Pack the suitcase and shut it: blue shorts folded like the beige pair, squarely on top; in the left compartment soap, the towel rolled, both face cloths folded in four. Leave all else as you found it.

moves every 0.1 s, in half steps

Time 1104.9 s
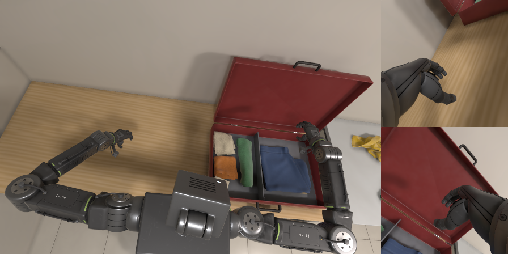C563 R653699353503592539506461592041t513513604i518566605m504566605r489566602l477568592e644679241 L443752348500600500438500422050t512492605i518430605m503430605r489429602l477427592e387685273

R490416539518500499500t500501500i500499500m500499500
R488410543518500499500t500507500i500496500m500498500
R488408543520500498500t500498500i500501500m499500500
R488406543520500498500i500501500
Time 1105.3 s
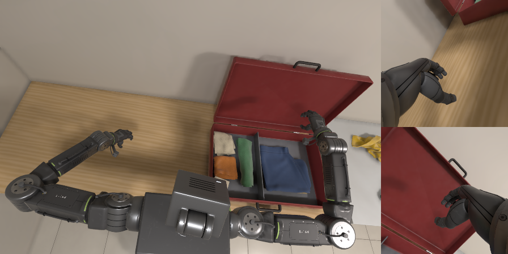C563 R652685360503588548506452588035t513516604i518564605m503564605r489566602l477567592e645679247 L443752348500600500438500422050t512492605i518430605m503430605r489429602l477427592e387685273

R488406543521500499500
R488408543521500499500
R490410545521500499500m501500500
R491416546520500498500r500498500l500499500
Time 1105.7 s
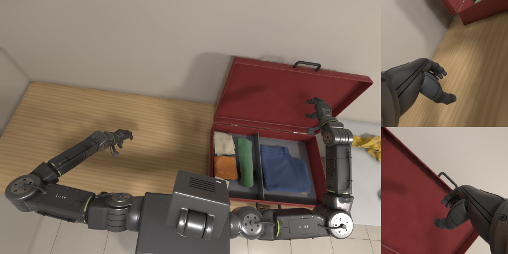C563 R650670368503582557505443582038t513514604i518565605m503565605r489566602l477567592e645677255 L443752348500600500438500422050t512492605i518430605m503430605r489429602l477427592e387685273

R491424549518500499500t500505500i500497500m501498500
R492434551516500499500t500501500i500499500m500499500
R494442552514500498500t500507500i500497500m500498500
R494450555511500498500t500499500i500501500m499500500
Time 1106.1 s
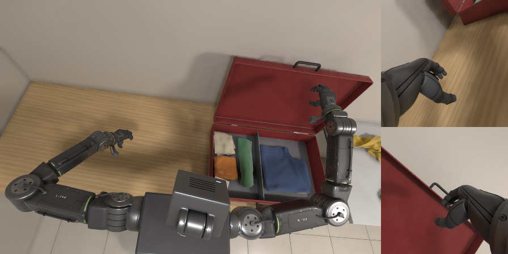C563 R649659377504577564505436577033t513518604i518563605m504563605r489564602l477566592e644676264 L443752348500600500438500422050t512492605i518430605m503430605r489429602l477427592e387685273

R494452555511500498500
R494454555513500499500i500501500m500501500e484480556
R495454554513502499500e482480557
R496452555513502499500e479476560
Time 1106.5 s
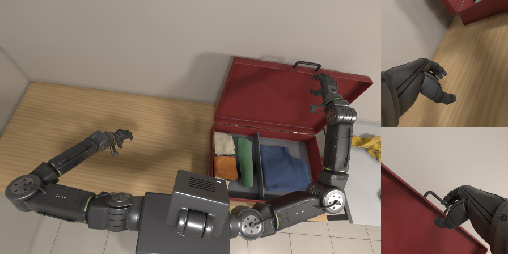C563 R649652387504573568504432573036t513515604i518564605m503564605r489564602l477566592e642673274 L443752348500600500438500422050t512492605i518430605m503430605r489429602l477427592e387685273

R496452555510502499500
R495454556510500499500
R495456556511500498500
R496458552511500498500
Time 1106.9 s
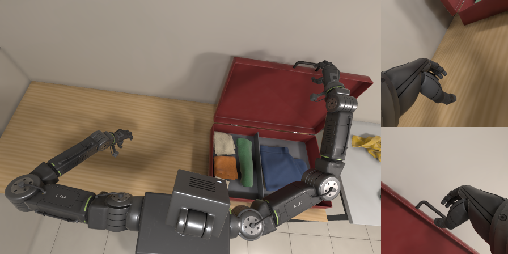C563 R648645396504569572504428569036t513515604i518564605m503564605r489564602l477566592e638669284 L443752348500600500438500422050t512492605i518430605m503430605r489429602l477427592e387685273

R496468537
R498482518506502500500
hold
R500496497
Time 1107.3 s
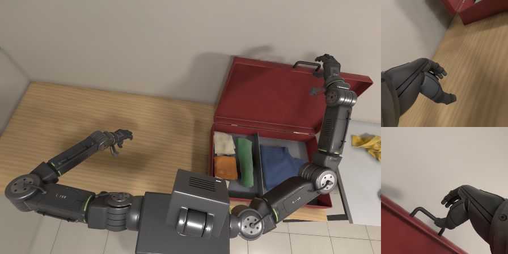C563 R648642400505567574504426567036t513515604i518564605m503564605r489564602l477566592e635668289 L443752348500600500438500422050t512492605i518430605m503430605r489429602l477427592e387685273

hold
hold
R500506511497500500500t500501500i500498500m500498500r500496500l500495500
R499512525t500508499i500496500
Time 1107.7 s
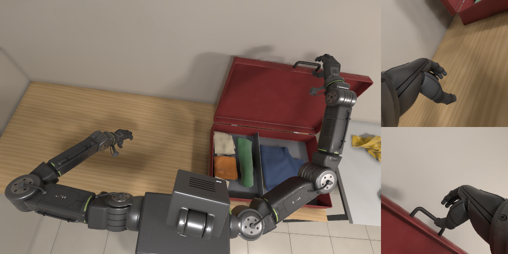C563 R648642401505567574504426567035t513516604i518563605m503563605r489562602l477564592e634668290 L443752348500600500438500422050t512492605i518430605m503430605r489429602l477427592e387685273

R500518535494500500500t500502500i500498500m500498500r500499500l500498500
R500520541494500500500t500505500i500497500m500498500r500499500l500499500
R500522541494500500500t501515496i500491498m500494498
R500522538494500500500t500502500i500499500m500499500
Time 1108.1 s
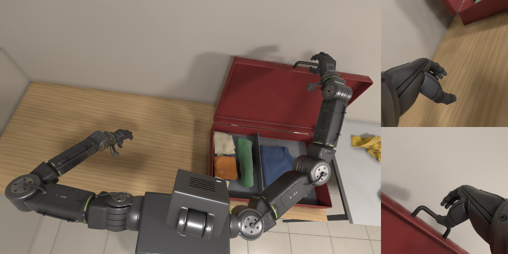C563 R648646408504570572504428570019t513526603i518556604m503559604r489560602l477562592e630667296 L443752348500600500438500422050t512492605i518430605m503430605r489429602l477427592e387685273

R500520533t500497500m500499500
R500518524t499491502
R501518518
R501518516
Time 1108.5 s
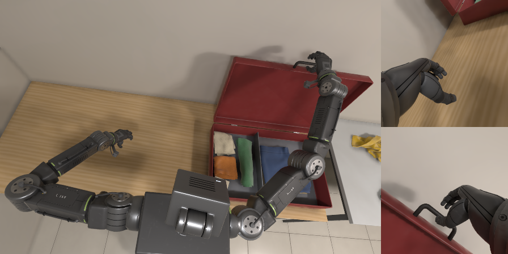C563 R649649413504571570504429571027t513519604i518560605m503559605r489560602l477562592e626666301 L443752348500600500438500422050t512492605i518430605m503430605r489429602l477427592e387685273

R501518516
R501516516
R501518516
R499516514
